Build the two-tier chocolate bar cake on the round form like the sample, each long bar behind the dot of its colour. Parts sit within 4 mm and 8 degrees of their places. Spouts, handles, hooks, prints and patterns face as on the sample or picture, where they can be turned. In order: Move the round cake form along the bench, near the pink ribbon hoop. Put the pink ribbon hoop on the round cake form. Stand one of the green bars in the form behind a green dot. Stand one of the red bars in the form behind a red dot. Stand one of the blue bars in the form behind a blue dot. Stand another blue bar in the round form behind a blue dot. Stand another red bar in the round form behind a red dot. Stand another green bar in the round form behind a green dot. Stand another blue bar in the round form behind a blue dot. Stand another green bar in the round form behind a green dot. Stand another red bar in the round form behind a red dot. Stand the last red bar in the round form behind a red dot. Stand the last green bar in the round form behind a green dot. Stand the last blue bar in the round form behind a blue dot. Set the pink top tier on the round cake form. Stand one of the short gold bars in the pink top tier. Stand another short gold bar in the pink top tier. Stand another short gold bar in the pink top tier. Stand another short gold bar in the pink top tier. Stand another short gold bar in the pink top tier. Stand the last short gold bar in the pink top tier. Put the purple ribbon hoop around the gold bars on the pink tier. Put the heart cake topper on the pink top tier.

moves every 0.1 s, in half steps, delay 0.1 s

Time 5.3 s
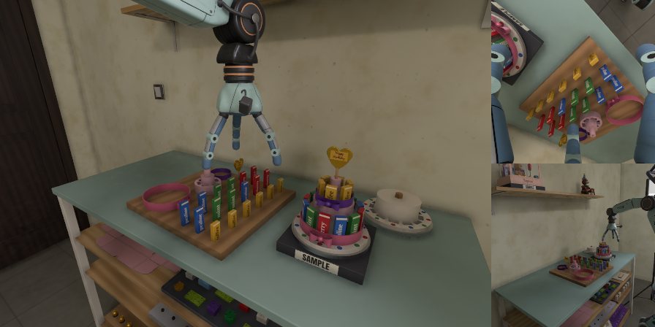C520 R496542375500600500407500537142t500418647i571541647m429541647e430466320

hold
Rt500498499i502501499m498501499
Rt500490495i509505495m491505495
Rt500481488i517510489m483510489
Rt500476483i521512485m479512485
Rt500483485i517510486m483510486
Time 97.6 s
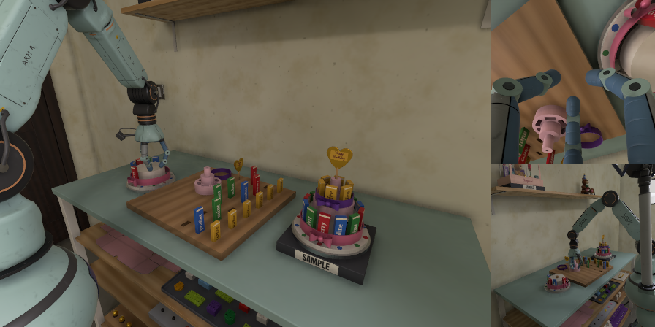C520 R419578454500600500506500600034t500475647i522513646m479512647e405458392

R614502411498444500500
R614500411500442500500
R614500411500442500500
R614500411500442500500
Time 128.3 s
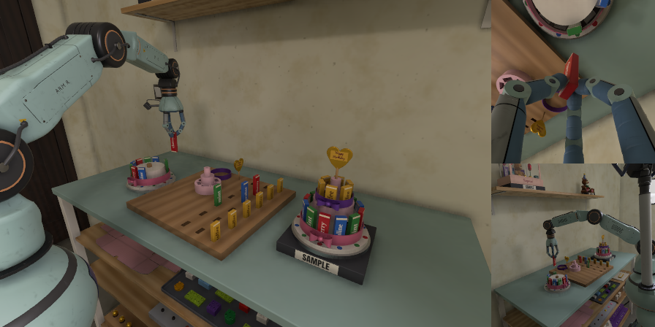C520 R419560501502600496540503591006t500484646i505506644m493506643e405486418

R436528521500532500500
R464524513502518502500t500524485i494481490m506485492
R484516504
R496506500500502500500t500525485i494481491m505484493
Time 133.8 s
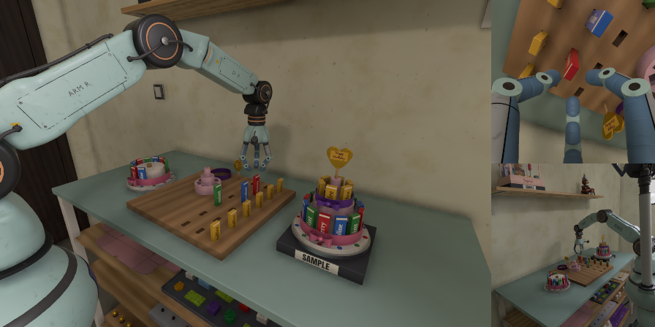C520 R508578452500600500419500559034t500475647i522512647m479512647e449486395

R500500500
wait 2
R500508500500498500500
R500518500500496500500t500501500i499499500m501500500
R498532500500494500500t500505498i494497498m506497498
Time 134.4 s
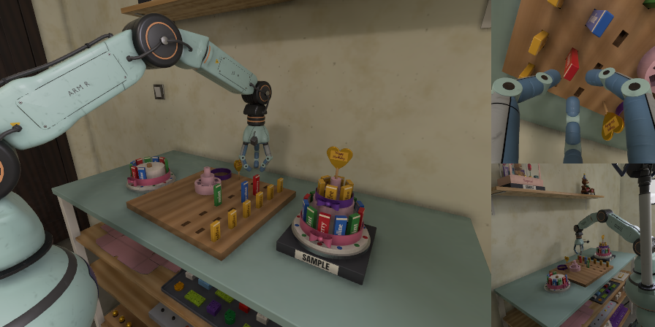C520 R508579452500600500419500558034t500475647i522512647m479512647e449487396

R498542498t500501500i499500500m501500500
R498538498500498500500t500505499i494497498m506497498
R500524500t500503501i498498501m502499501
R500512500t500504501i497498501m503498501
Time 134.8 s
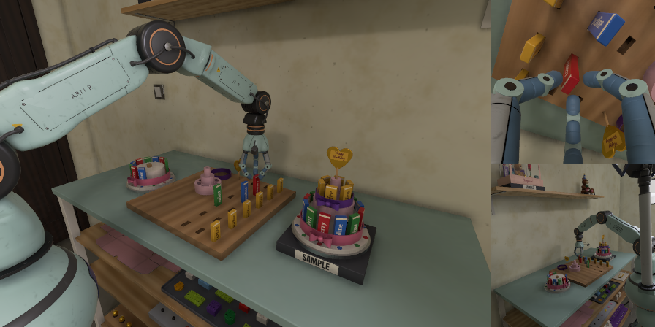C520 R508586452500600500417500556027t500478646i518511646m482511646e450489397

Rt500503501i498499501m502499501
Rt500505500i496498500m504498500
Rt500506500i495497500m504497500
Rt500501500i500499500m504497500
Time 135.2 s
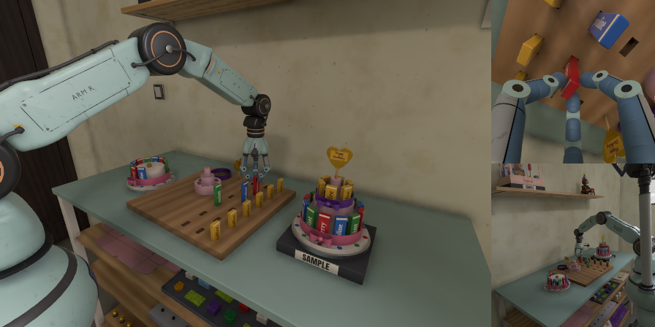C520 R508588452500600500417500556019t500483647i515509647m485509647e450490397

Rt500508496i491494495m509494495
Rt500516491i481488487m518489488
R500498500t500523486i474484481m523486482
R500484500i482485485m517486486
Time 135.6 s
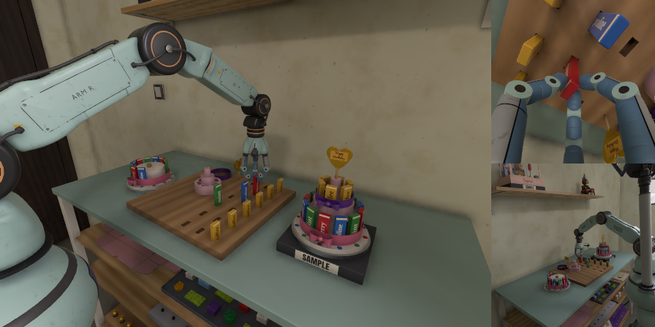C520 R508588452500600500417500556007t500485647i507508644m494507644e450490397

R498464502i487485488m514486488
R490424504t500521488
R476392509i488484489m513485488
R448390515
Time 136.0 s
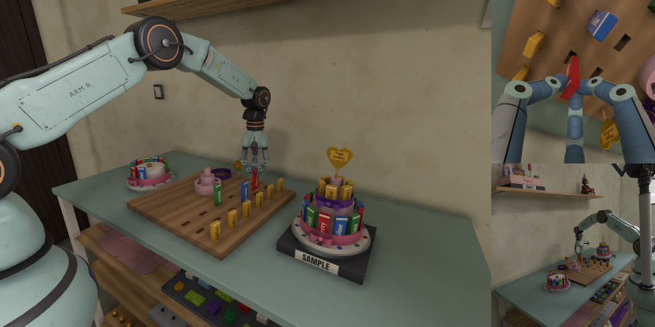C520 R506576452501600500417501556006t500485646i506507643m494507643e446482395

R421406524
R397442532i489483489m512484489
R383478537498498500500
R373496539
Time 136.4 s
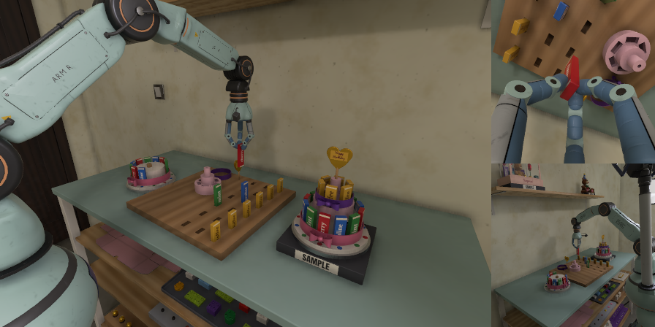C520 R491559457501600500417501556006t500485646i506507643m494507643e436472393

R371500539
R373500539500500500500t500522487i490483490m510483489
R375500539
R371500541i491482490m510483490
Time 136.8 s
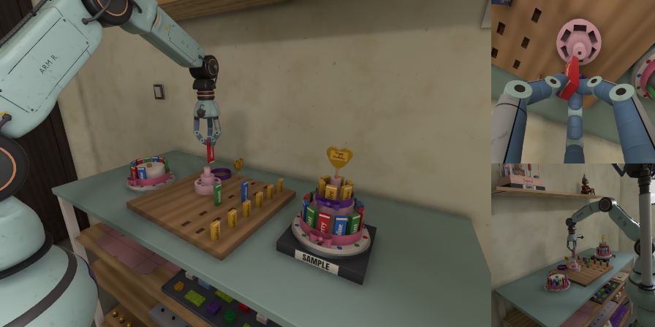C520 R459559466502600499417502555006t500485646i506507643m494506643e419464395

R373500541498500500500
R373500541
R375502539500498500500t500523486i492482491m509484490
R391512532
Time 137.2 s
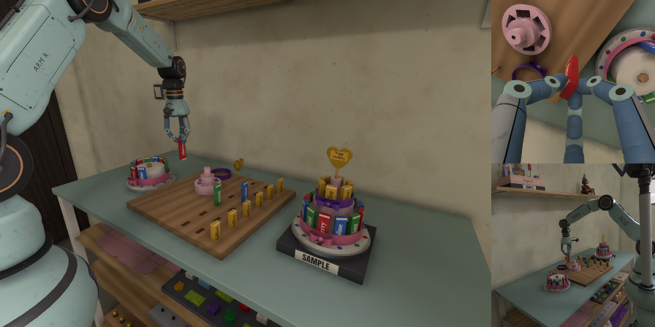C520 R431559475503600498417503555006t500484646i506506643m494506643e408463398

R411522528i493482491m508483491
R436528521
R462526513
R484516504t500524485i494482491m507483491
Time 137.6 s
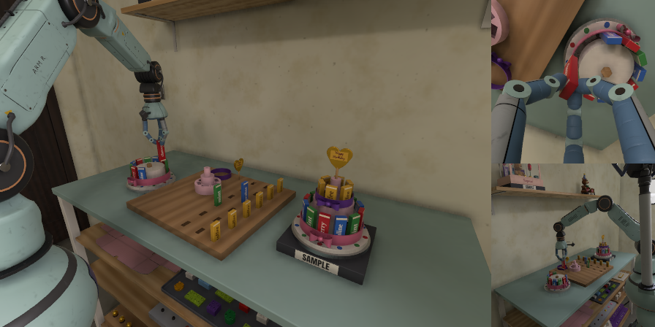C520 R413564480503600498416503555006t500484646i506506643m494506644e402466403

hold
Ri495482492m506483492
hold
hold
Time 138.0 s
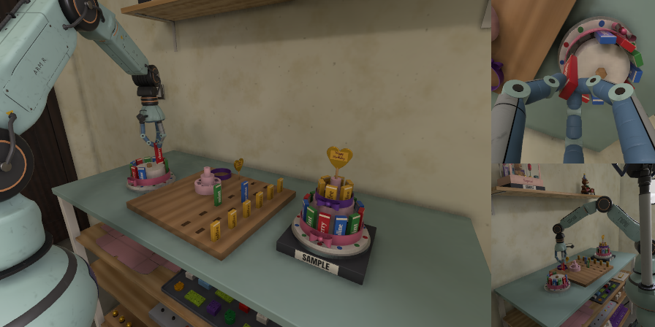C520 R412565481502600499416503555006t500483646i506505643m494505644e402466403

R500506500
R498516500500498500500
R498542500500496500500
R498568500502496502500t500525485i495483492m505483492
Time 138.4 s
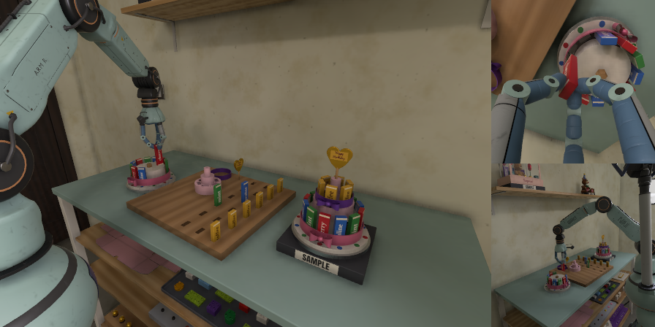C520 R412570481502600499416503554006t500483646i506505643m494505644e402468404

R498576500
R500570498
R500552500
R500536500
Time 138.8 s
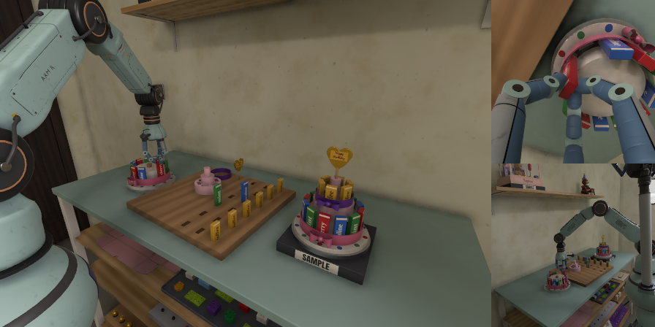C520 R411584481501600499415501553006t500483646i506505643m494505644e403473409

R500522498
R500514500
R500508500
hold
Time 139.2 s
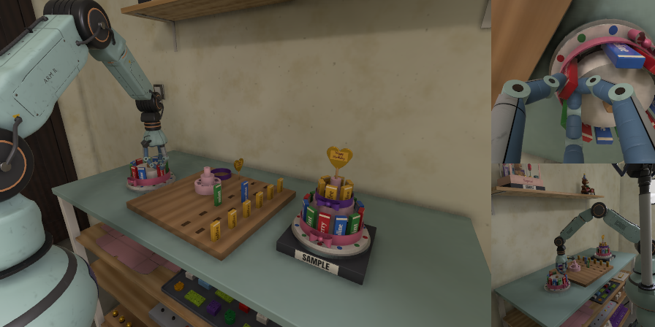C520 R411588481501600500415501553006t500483646i506505643m494505644e403475411

hold
Rt500520489i494490495m506490494
Rt500507497i499496499m501496499
Rt500499500i501500500m499500500
Rt500497500i503501500m497501500
Rt500495500i505502500m496502500
Rt500494499i511505501m489505501
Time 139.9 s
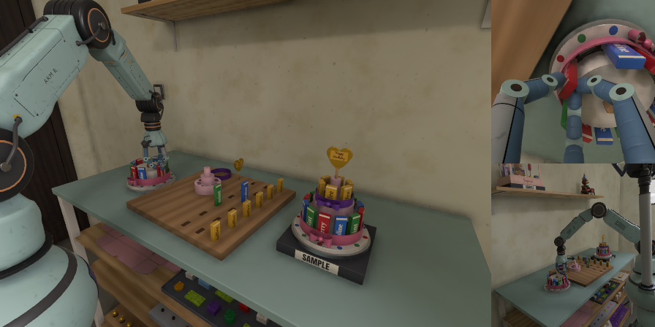C520 R411588481501600500415501553010t500481647i508507644m493506644e403475411

Rt500495500i510504502m489505502
Rt500499500m492503502
R500498500i504501502
R500488500t500502500
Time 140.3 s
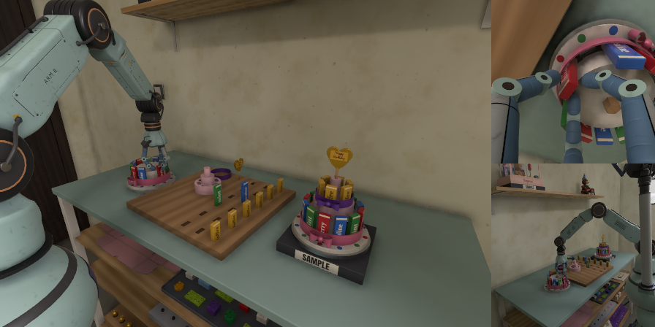C520 R411588481501600500415501553029t500476646i518511646m482511646e403475411

R502476498t500499500i503501501m497501501
R508460494i502501500
R522452484
R549462463500502500500m499501500
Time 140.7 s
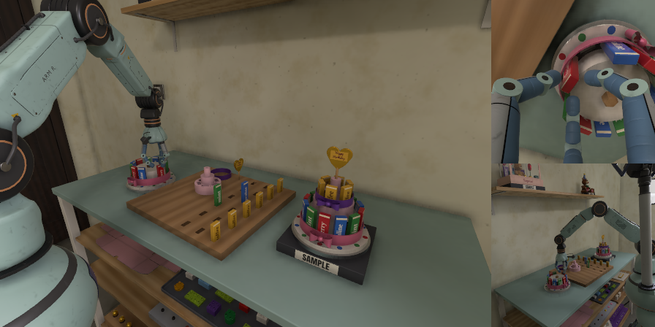C520 R412583480501600500415501553032t500475646i521512647m479512647e403472408

R575482442
R594494428500504500500
R606500418
R608500416498504500500
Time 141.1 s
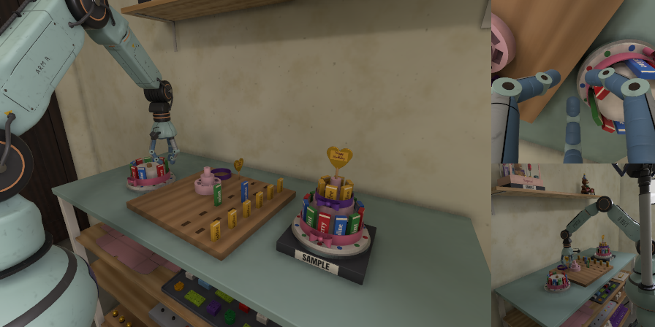C520 R430578466501600500416501555034t500475646i521512646m478512647e412463397

R610500416498504502500
R608500416500504500500
R608500418500504500500
R604498420
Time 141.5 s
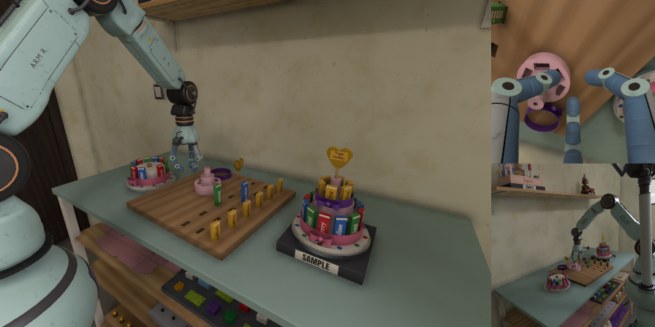C520 R455578448500600500418500557034t500475646i521512646m478512647e422460388

R596500424498502500500
R571500444
R545500465500502498500
R522502484
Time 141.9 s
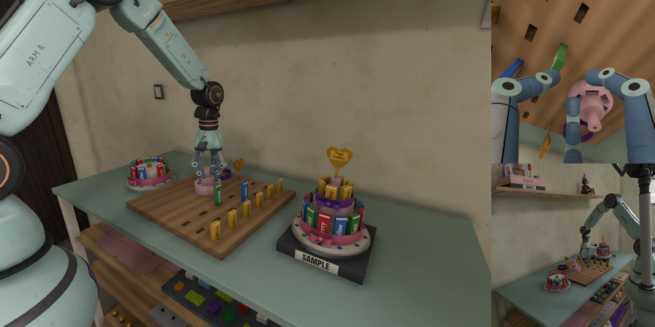C520 R472578434499600500419499558034t500475646i521512646m478512647e428460383

R508500496
hold
hold
hold
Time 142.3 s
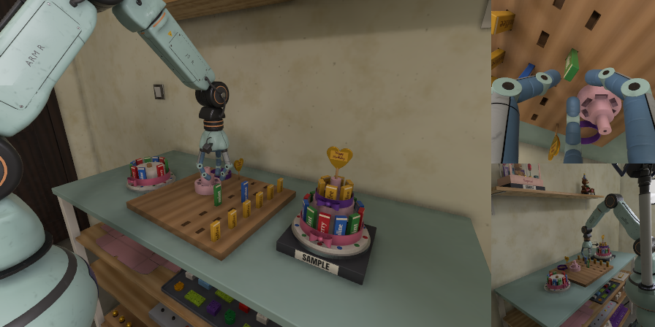C520 R475578432500600500419500559034t500475646i521512646m478512647e430460382

R498510500
R498520502500498500500
R500534504t500504499i494497498m506497498
R500542504500498500500t500503500i498499500m502499500
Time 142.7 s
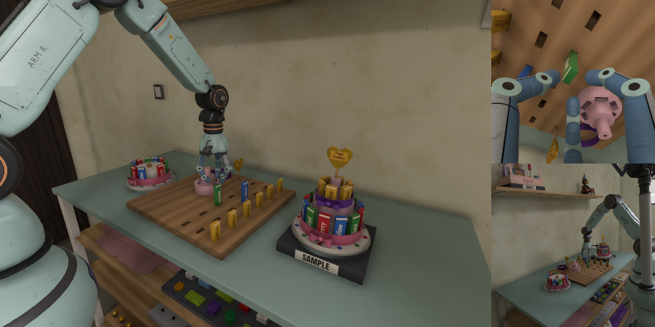C520 R475581433500600500419500558034t500475646i521512646m479512647e430461383

R500536502t500505498i493496497m507496497
R500522500t500503501i498499501m502499501
R498512498t500503501i498499501m502498501
Rt500502501i499499502m501499502
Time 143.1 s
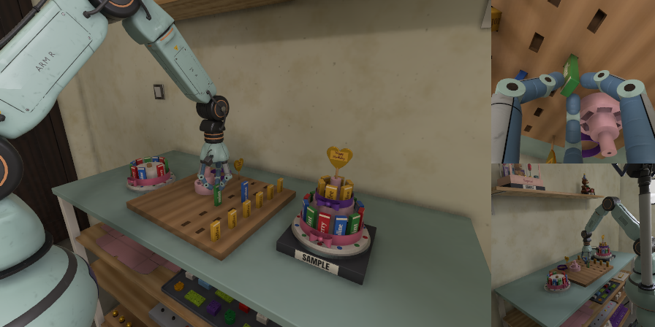C520 R475588433500600500418500557022t500480646i516509646m484510646e433465387

Rt500505500i497498500m503498500
Rt500505500i496498500m505498500
Rt500501500i495497500m505497500
Rt500505497i493496496m506496496
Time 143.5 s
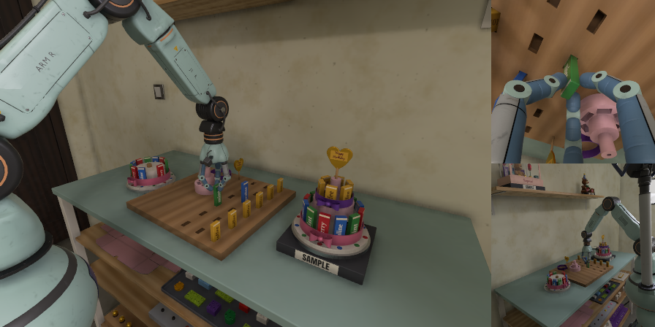C520 R475588433500600500418500557017t500483647i514509647m486509647e433464387

Rt500513493i484490490m515490490
Rt500522488i479486484m521486484
Rt500522488
R500496500t500523487i486486488m515486488
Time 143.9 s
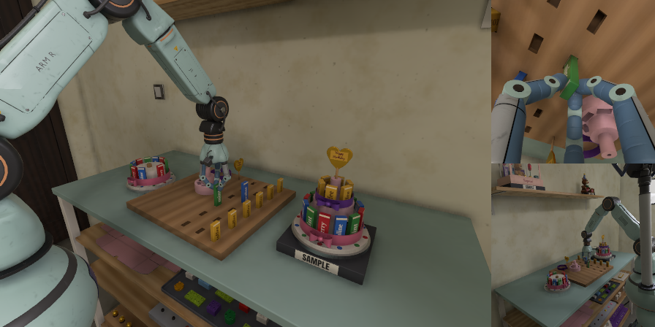C520 R475588433500600500418500557006t500484646i506507643m494506643e433464387

R500476502i487485488m514486488
R496452504t500521488m513485489
R482416512500504500500i487484489
R462394523500508500500
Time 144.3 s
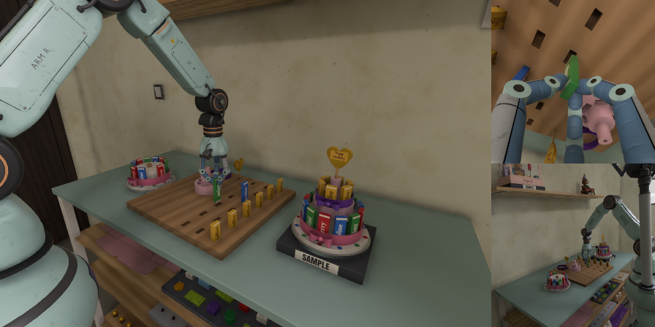C520 R474580434500600500418500558006t500484646i506507643m494506643e431462385

R431418542498512500500t500522488i488484489m512484489
R407456558498518500500
R396484570498522500500
R390496572498522500500t500523487i489483489m511484489
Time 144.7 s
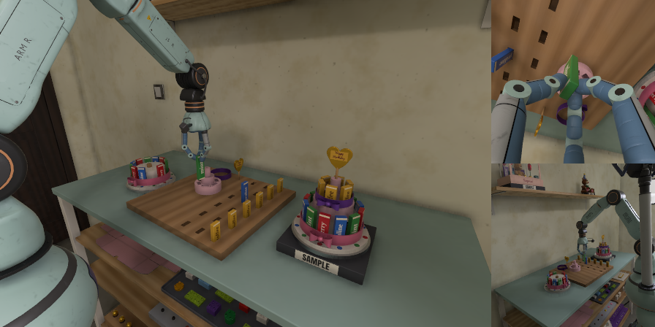C520 R458565444501600499426501567006t500484646i506506643m494506643e420455381

R386500573500524500500
R388502571500524500500i490483490m510484490
R388502571500522500500
R388502571500522502500
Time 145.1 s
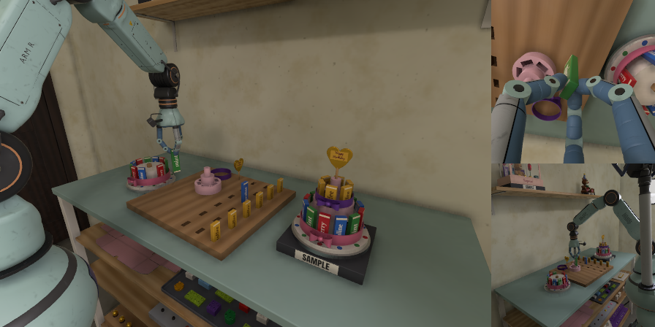C520 R432565459502600498439503579006t500484646i506506644m494506643e411456388

R393500568500522502500t500523486i491482489m509484490
R405500562500520500500
R429500546500516500500i492482490m508483491
R455500529500510500500
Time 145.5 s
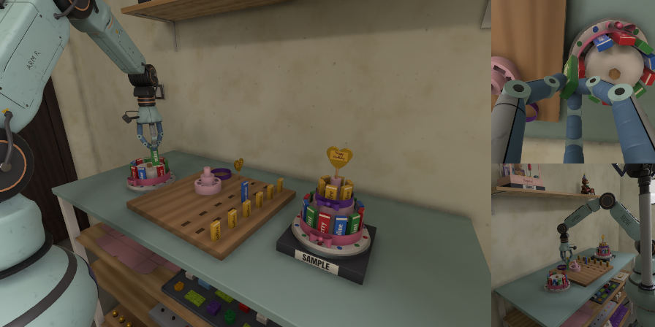C520 R410565473502600497452503588006t500484646i506506643m494506643e402461397

R480500512
Rt500524486i493482491m507484492
R500500500502500502500
Ri494482491m506483492
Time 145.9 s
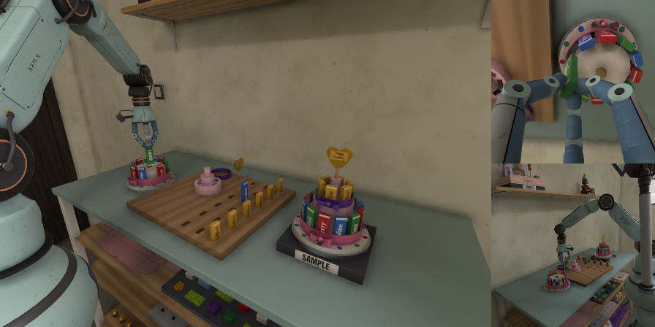C520 R406565476502600497454503589006t500483646i506505644m494505644e399463400

hold
hold
R500504500
R498512500t500525485i495482491
R498534498502498500500
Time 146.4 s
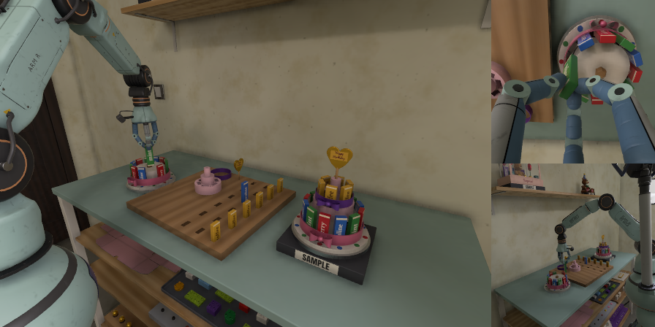C520 R406566476501600498454503589006t500483646i506505644m494505644e400463400

R498558498
R498572498502498498500
R498570500
R500558500
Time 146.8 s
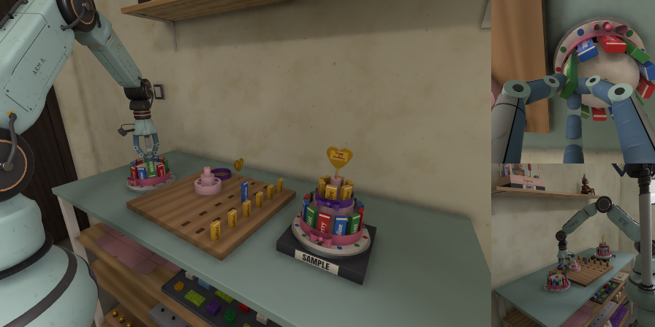C520 R405578475502600499453502588006t500483646i506505644m494505644e400466403

R500542498
R500526498
R500514500
R500506500
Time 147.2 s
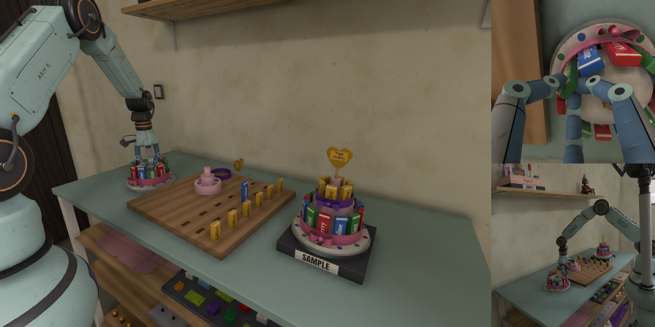C520 R405587475502600499453502588006t500483646i506505644m494505644e400471408

hold
R500500500t500526484i495482492m505483492
hold
Rt500520489i494490495m506490495
Rt500507497i499496499m501496499
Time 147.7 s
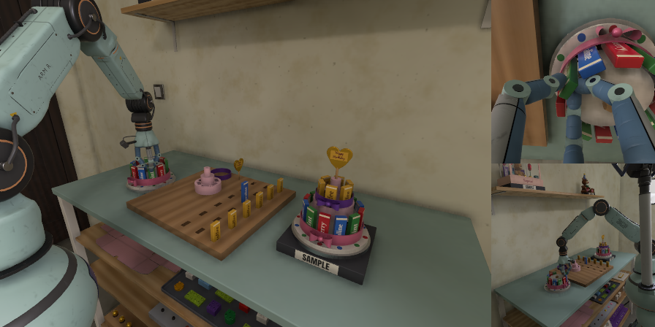C520 R405587475502600499453502588006t500483646i506506644m493505644e400471408

Rt500499500i501500500m499500500
Rt500497500i503501500m497501500
Rt500496500i504502500m496502500
Rt500494499i511505501m489505501
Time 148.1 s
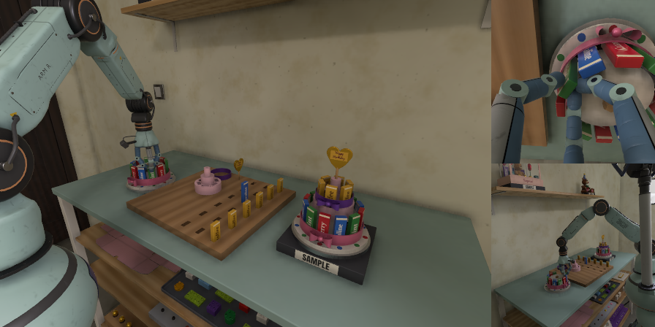C520 R405587476502600499453502588012t500480647i508507644m492507644e400471408

Ri511504502m490504502
Rt500499500i508503502
R500498500
R500484500m498501501
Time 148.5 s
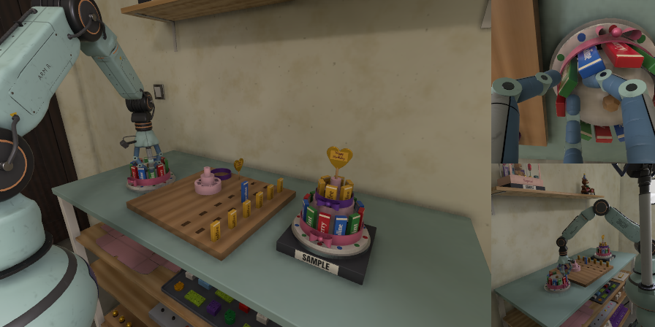C520 R405587476502600499453502588029t500476646i518511646m482511646e400471408

R504468498t500499500i503501500m497502500
R520450492500498500500m497501500
R540442483500494500500m498501500
R571458470500490502500
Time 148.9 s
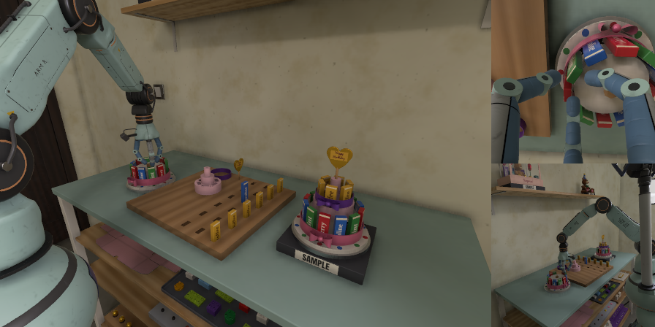C520 R408579474502600499452502588033t500475647i521512646m479512646e401467404

R601482460500486502500
R621496451500482500500
R631500445500482500500
R633500443498482500500
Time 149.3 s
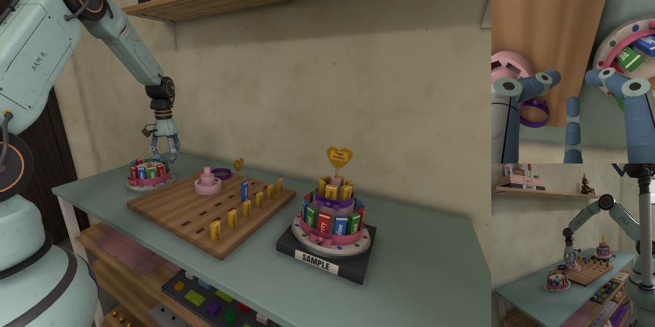C520 R435575464501600500441500581033t500475647i521512646m479512646e412462396

R633500445498482500500
R631502447500482500500
R635502445500480500500
R635500445500480500500
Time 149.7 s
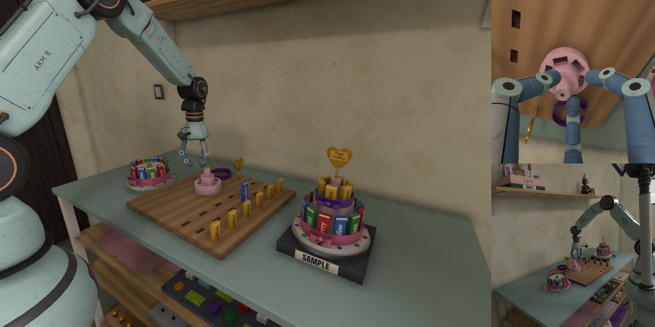C520 R465575451500600500430500571033t500475647i521512646m479512646e425464391

R629500447500482498500
R619506451500484498500
R605510458500484500500
R577512468500488500500
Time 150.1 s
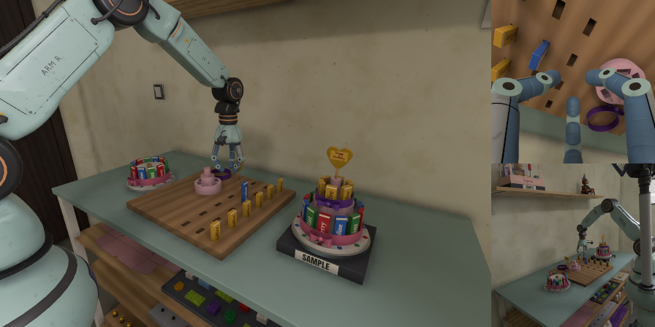C520 R488576442499600500422499563034t500475647i522512646m479512646e435467388

R548514481500494498500
R520510492
hold
hold
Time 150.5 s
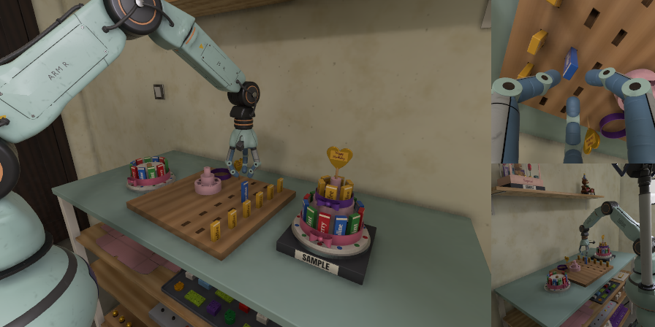C520 R498578438500600500420500559034t500475647i522512646m479512646e442472387

hold
hold
R500508500500498500500
R500518500500496500500
R500534498500496500500t500505498i495497498m505497498
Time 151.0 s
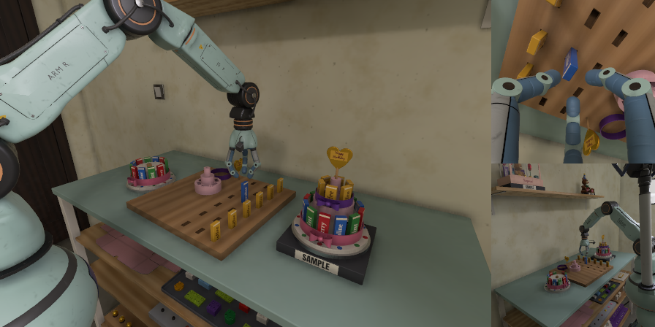C520 R497580438500600500419500558034t500475647i522512646m479512646e442472388

R500544498500496500500t500502500i498499500m502499500
R500536498t500506498i493496497m507496497
R500524500t500502501i499499501m501499501
Rt500503501i498499501m501499501
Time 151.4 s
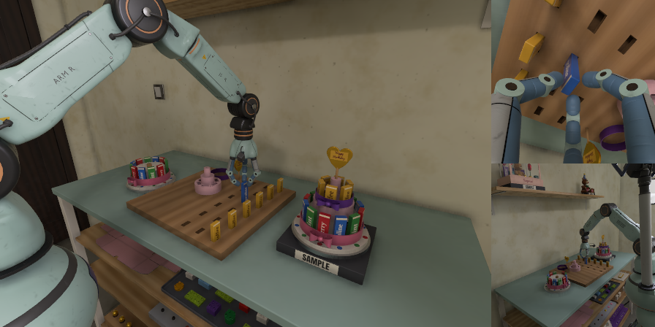C520 R498587438500600500418500557023t500480645i517509645m483510645e444475389

Rt500502501m501500502
R500500500t500504500i497499501m503499501
Rt500505500i497498500m504498500
Ri496498500m504497500
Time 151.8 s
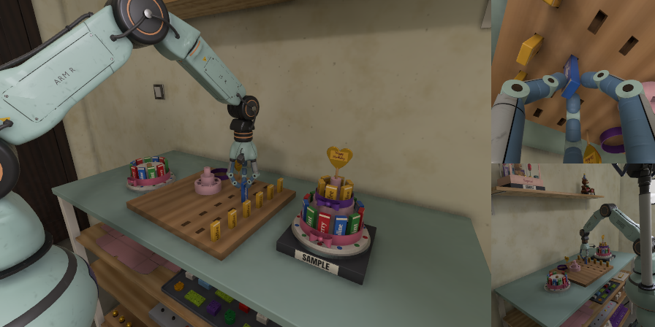C520 R497588438500600500418500557020t500483646i516509647m485509647e444476390

Rt500503499i496497498m504497498
R500500500t500510494i486492492m514491492
Rt500518489i478487485m522486484
Rt500521488i479486485m523485483
